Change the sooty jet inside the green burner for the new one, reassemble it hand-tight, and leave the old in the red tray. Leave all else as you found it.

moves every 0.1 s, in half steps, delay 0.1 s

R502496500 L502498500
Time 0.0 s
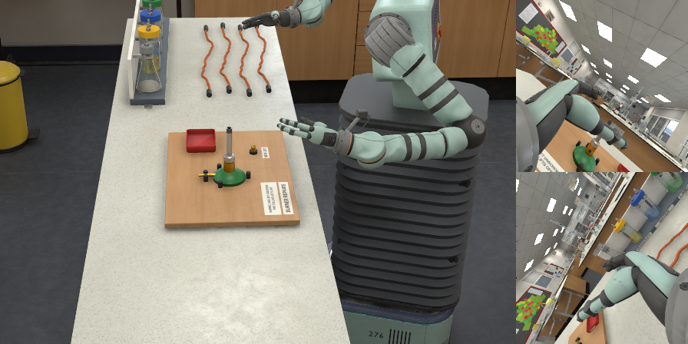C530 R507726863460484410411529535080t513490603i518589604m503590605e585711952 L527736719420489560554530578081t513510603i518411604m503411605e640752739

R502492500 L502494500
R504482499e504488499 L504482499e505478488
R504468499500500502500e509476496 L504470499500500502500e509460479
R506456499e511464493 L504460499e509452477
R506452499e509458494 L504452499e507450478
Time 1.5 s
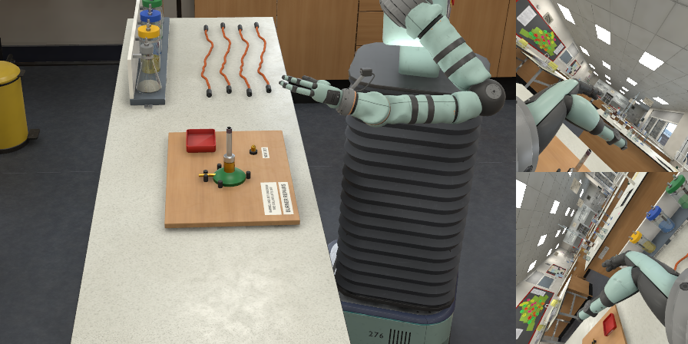C530 R508697863460484410411528535080t513490603i518589604m503590605e590684949 L527707719420488559554531578081t513510603i518411604m503411605e644722727

R500458502e503458497 L500456500e501454489
R500460502e503458497 L500458500e501456489
R500462500e503462495 L500462502e502456491
R500470500e503470495 L500470502500500498500e502456493
R500484500 L500482500e501468494
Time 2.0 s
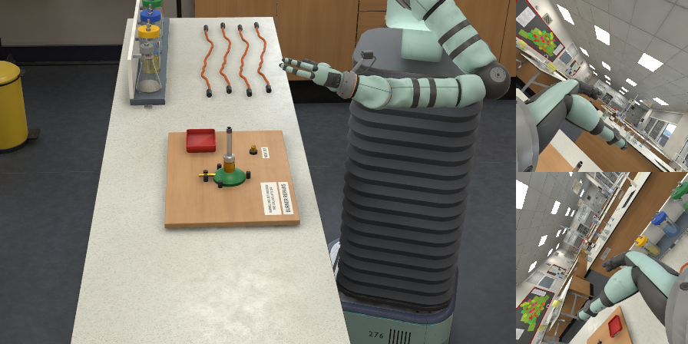C530 R508686863460484410411528535080t513490603i518589604m503590605e591671948 L527695719420489560554530578081t513510603i518411604m503411605e645707724

R500496500500500498500 Le501486494
hold
hold
hold
hold
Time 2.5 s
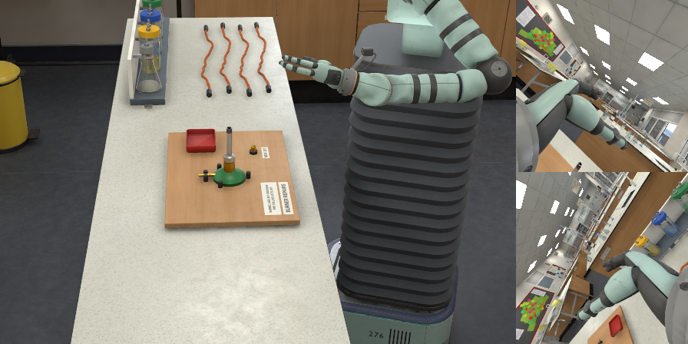C530 R507686863460484410411529535080t513490603i518589604m503590605e591671947 L527695719420489560554530578081t513510603i518411604m503411605e645706723

B500501500
B500506502
R500496500 B499513505
B499521508
B499529510
B498536513
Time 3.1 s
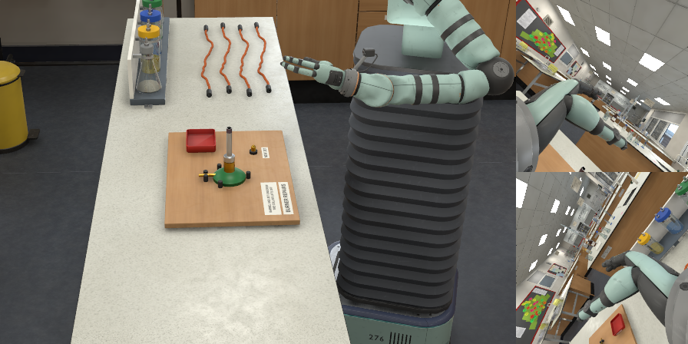C530 R505686855461484409410529533080t513490603i518589604m503590605e586670938 L527694712419489558553531579081t513510603i518411604m503411605e645706715

B497543515
B497549517
B497554519
B496558521
B496562522
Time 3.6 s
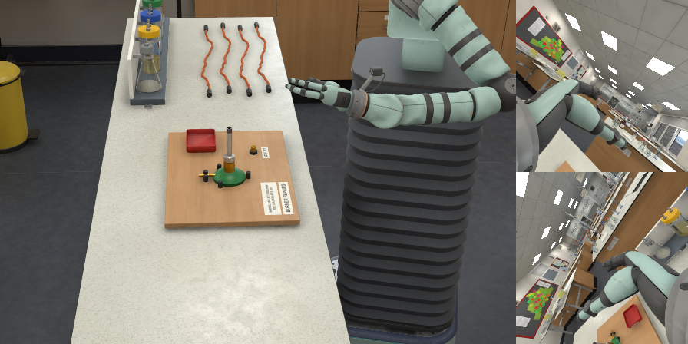C530 R498686821467484407408529527080t513490603i518589604m503590605e573671908 L529695679416489553548530583081t513510603i518411604m503411605e647706690

B496565523
B496567524
B496569525
B496570525
B495569524
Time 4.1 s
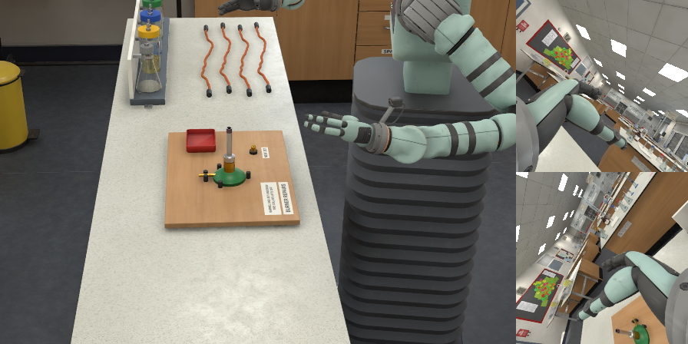C530 R492686773476484404406529519080t513490603i518589604m503590605e558671867 L536695635411489545540530587081t513510603i518411604m503411605e652706656

B495567523
B496564523
B496561522
B496558521
B497553519
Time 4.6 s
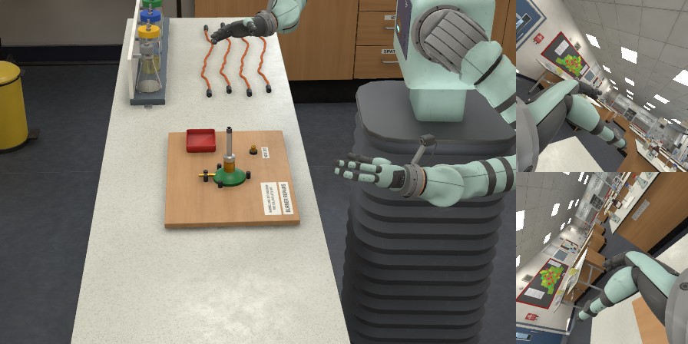C530 R490685730484484403405529511080t513490603i518589604m503590605e550670834 L546695596408489537533530590081t513510603i518411604m503411605e659706631

B498547517
B498541515
B498535512
B498528509
B499520507
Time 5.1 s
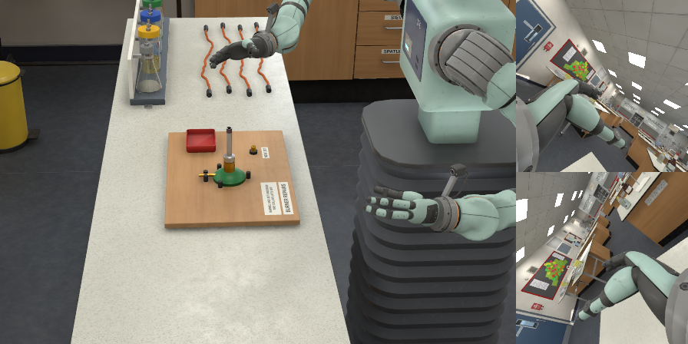C530 R491685695490484402404529505080t513490603i518589604m503590605e544671802 L556695565406489531527530592081t513510603i518411604m503411605e667706607

B499512505
hold
hold
hold
hold
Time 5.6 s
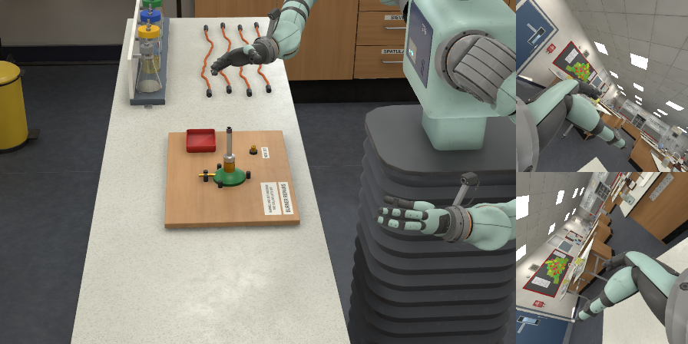C530 R492685690491484402404529504080t513490603i518589604m503590605e544671798 L558695561405489530525530592081t513510603i518411604m503411605e668706604

hold
hold
hold
hold
hold
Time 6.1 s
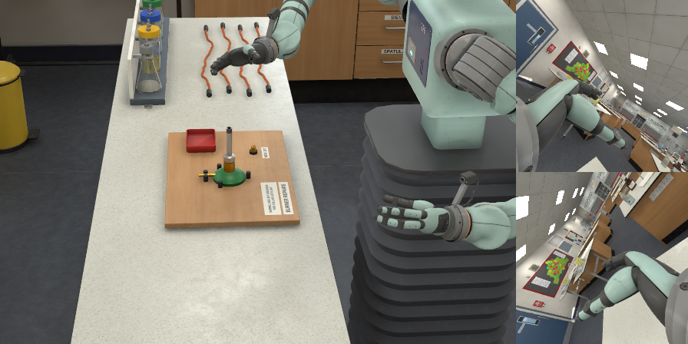C530 R492685690491484402404529504080t513490603i518589604m503590605e543670798 L558695561405489530525530592081t513510603i518411604m503411605e668706604

hold
hold
Ri501500500
Rm501500500
Ri502500500m502500500
